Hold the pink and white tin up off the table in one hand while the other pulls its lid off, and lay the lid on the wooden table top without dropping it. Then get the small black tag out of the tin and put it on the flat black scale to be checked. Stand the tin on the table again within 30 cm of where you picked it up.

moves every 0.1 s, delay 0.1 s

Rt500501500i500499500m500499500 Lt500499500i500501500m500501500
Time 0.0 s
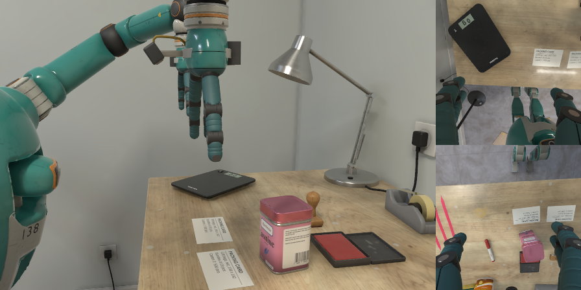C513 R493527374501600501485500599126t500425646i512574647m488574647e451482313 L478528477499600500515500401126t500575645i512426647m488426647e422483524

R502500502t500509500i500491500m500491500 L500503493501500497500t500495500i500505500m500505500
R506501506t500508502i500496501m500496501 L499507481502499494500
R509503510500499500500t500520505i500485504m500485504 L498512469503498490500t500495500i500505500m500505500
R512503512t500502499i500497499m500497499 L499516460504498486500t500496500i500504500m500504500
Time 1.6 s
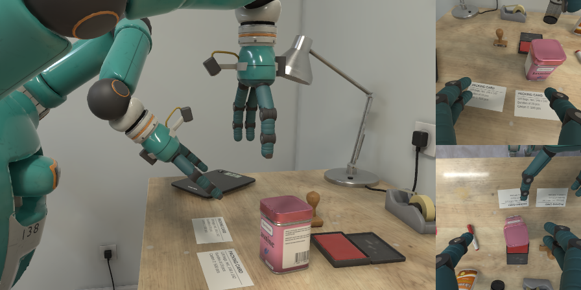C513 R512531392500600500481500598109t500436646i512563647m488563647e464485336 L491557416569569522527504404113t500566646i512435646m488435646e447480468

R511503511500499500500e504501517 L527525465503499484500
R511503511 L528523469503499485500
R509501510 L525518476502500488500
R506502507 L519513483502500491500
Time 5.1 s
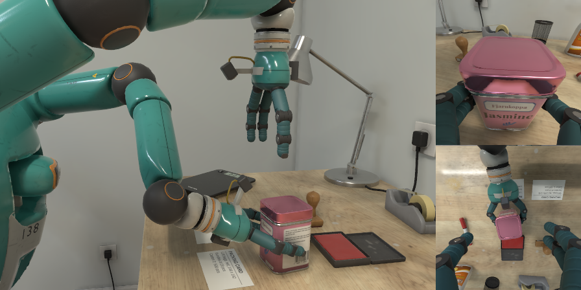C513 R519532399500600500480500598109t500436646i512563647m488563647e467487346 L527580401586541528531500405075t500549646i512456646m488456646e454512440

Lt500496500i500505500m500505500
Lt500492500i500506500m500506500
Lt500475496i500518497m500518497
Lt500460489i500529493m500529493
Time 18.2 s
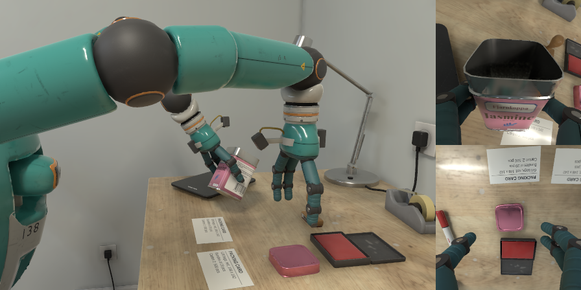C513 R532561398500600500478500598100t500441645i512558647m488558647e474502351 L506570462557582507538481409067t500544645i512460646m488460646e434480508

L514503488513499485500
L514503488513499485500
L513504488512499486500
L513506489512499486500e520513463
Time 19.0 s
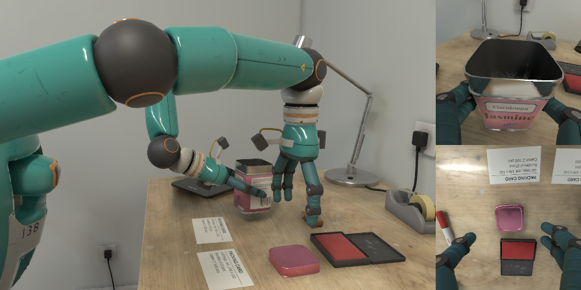C513 R532562398500600500478500598100t500441645i512558647m488558647e474502351 L518575452584544532536499407067t500544645i512460646m488460646e452490480

L501516500501500498500
L499512501
L500505500
hold
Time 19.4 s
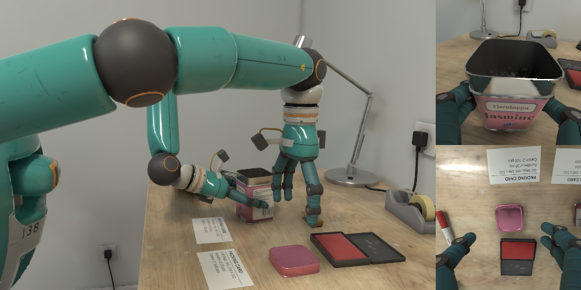C513 R532561398500600500478500598100t500441645i512558647m488558647e474502351 L519580452585541533536500407067t500544645i512460646m488460646e455497477

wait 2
Lt500467493i500527494m500527494
Lt500489499i500510499m500510499
Lt500501500i500499500m500499500
Lt500502500i500498500m500498500
Lt500502500i500496500m500496500
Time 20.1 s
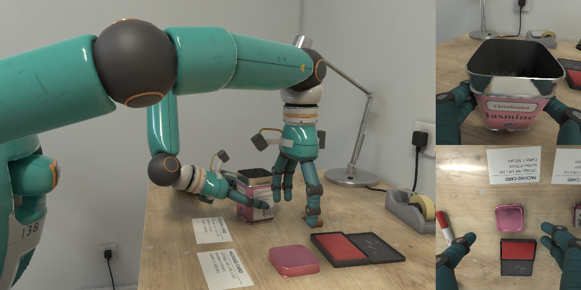C513 R532562398500600500478500598100t500441645i512558647m488558647e474502351 L519580452585541533536500407070t500546645i512459646m488459646e455497476

Lt500503500i500496500m500496500
Lt500511500i500487500m500487500
Lt500512500i500486500m500487500
Lt500508500i500489500
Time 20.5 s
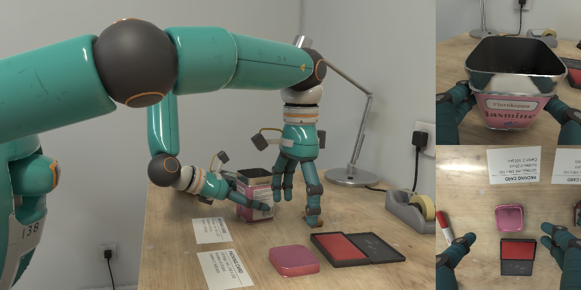C513 R532562398500600500478500598100t500441645i512558647m488558647e474502351 L518581452585542533536500407085t500553645i512451647m488451647e455498476

Lm500495500
hold
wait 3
L498499500
L490495496
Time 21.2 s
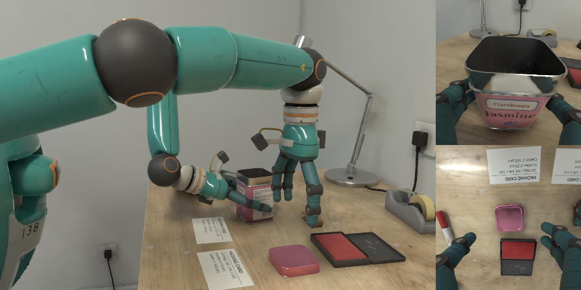C513 R532562398500600500478500598100t500441645i512558647m488558647e474502351 L518581452585542533536500407098t500558645i512443647m488443647e455498476

L480489492e496488493
L470481488
L465476486
L465473486
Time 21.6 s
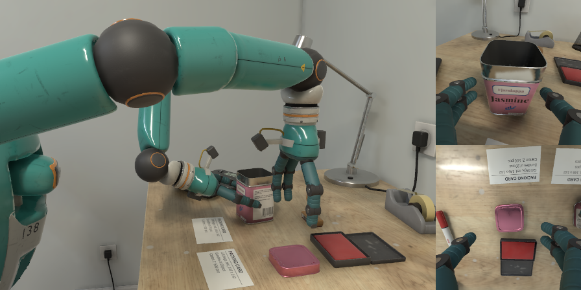C513 R532562398500600500478500598100t500441645i512558647m488558647e474502351 L510576449585542533536500407098t500558645i512443647m488443647e453493475

L468474487
L475478490
L484485494e492486493
L492492497e495491495
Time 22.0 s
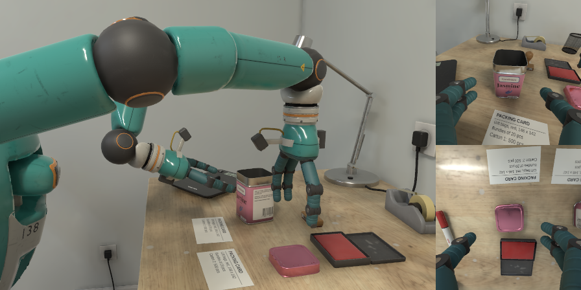C513 R532561398500600500478500598100t500441645i512558647m488558647e474502351 L498566444585542533536500407098t500558645i512443647m488443647e449484473

hold
hold
hold
hold
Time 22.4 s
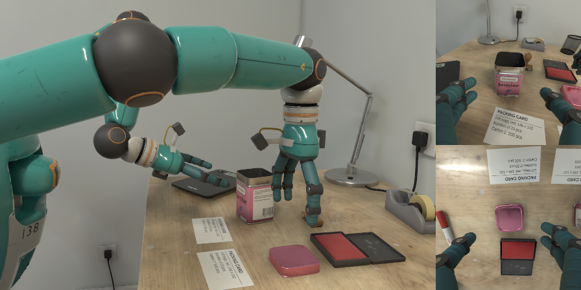C513 R532561398500600500478500598100t500441645i512558647m488558647e474502351 L494563443585542533536500407098t500558645i512443647m488443647e448482472

hold
hold
hold
hold
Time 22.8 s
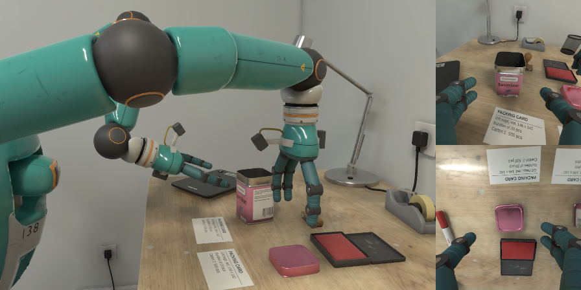C513 R532562398500600500478500598100t500441645i512558647m488558647e474502351 L495563443585542533536500407098t500558645i512443647m488443647e448482472

hold
hold
hold
hold
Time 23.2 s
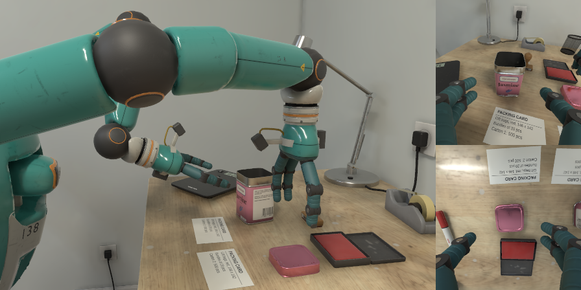C513 R532562398500600500478500598100t500441645i512558647m488558647e474502351 L495563443585542533536500407098t500558645i512443647m488443647e448482472

done
